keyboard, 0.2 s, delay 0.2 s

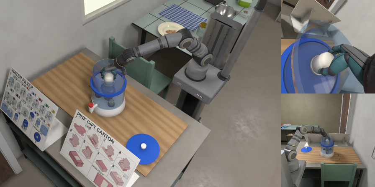R -65 1068 1037, 1 100 0, -99 1 14, 50, tips 14 10 105, 20 72 105, 5 72 105. Base. Camera 1317, 9 75 66, 99 -11 0

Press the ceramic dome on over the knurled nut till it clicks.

> d1 f5 x15
